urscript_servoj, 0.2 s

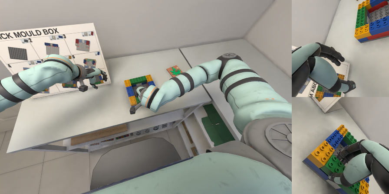R joints 71 47 -83 135 63 -111 138, 385 -81 46, 1 1 -100, 100 6 1, 25, tips 12 21 104, 19 59 105, 4 59 105. L joints 63 55 -57 111 79 -67 42, 504 100 87, 0 0 -100, -70 71 0, 46, tips 13 -10 104, 20 -69 105, 6 -68 106. Torso joints 223. Base. Head -15 53. Camera 139 -20 529, 46 -16 -87, -26 -96 4
servoj([1.2341, 0.8261, -1.4487, 2.3538, 1.0992, -1.9428, 2.4007]) # right
rq_move(174) # right
set_thumb([0.012, 0.021, 0.104]) # right
set_index([0.019, 0.059, 0.105]) # right
set_middle([0.004, 0.059, 0.105]) # right
servoj([1.1025, 0.9619, -1.0004, 1.9299, 1.3735, -1.1683, 0.7332]) # left
rq_move(109) # left
set_thumb([0.013, -0.010, 0.104]) # left
set_index([0.020, -0.069, 0.105]) # left
set_middle([0.006, -0.068, 0.106]) # left
set_torso([0.223])
set_base([0.000, 0.000, 0.0000])
set_head([-0.2703, 0.9187])

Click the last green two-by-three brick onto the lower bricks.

servoj([1.2130, 0.8162, -1.4624, 2.3310, 1.0621, -1.9219, 2.3860]) # right
rq_move(221) # right
set_thumb([0.016, 0.050, 0.093]) # right
set_index([0.018, 0.044, 0.101]) # right
set_middle([0.004, 0.044, 0.099]) # right
servoj([1.1038, 0.9602, -1.0005, 1.9255, 1.3759, -1.1679, 0.7300]) # left
set_middle([0.006, -0.069, 0.105]) # left
set_base([0.000, 0.000, -0.0004])
